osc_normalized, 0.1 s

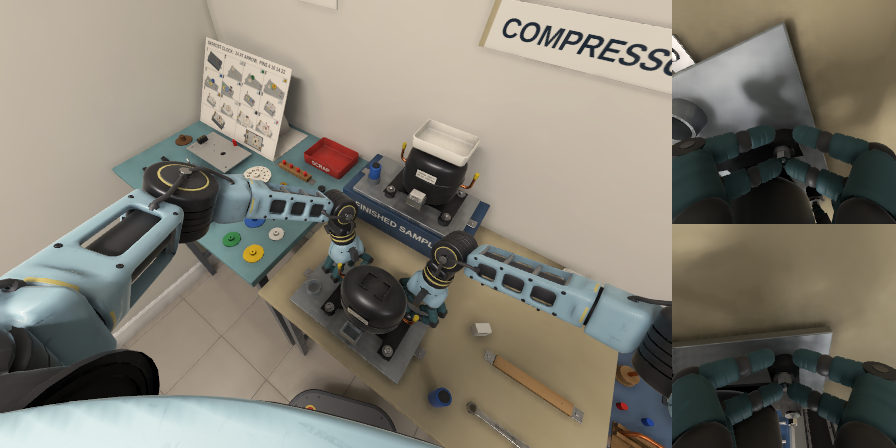R 385 -114 827, -25 15 -96, -51 -86 0, 15, tips 19 -15 109, 19 15 109, -19 10 110, -19 -9 109. L 449 52 828, -21 -20 -96, 70 -71 -1, 14, tips 19 15 109, 19 -15 109, -19 -10 110, -19 9 110. Base. Camera 126 16 1494, 58 13 -80, 22 -97 0

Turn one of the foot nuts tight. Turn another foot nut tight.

[-0.001, -0.004, -0.029, 0.004, 0.001, -0.024, 0.74, 0.000, 0.000, 0.000, 0.000, 0.000, 0.000, 0.000, 0.000, 0.000, 0.000, 0.000, 0.000, 0.005, 0.001, -0.032, 0.001, 0.001, -0.028, 0.75, 0.000, 0.000, 0.000, 0.000, 0.000, 0.000, 0.000, 0.000, 0.000, 0.000, 0.000, 0.000, 0.000, 0.000, 0.000]
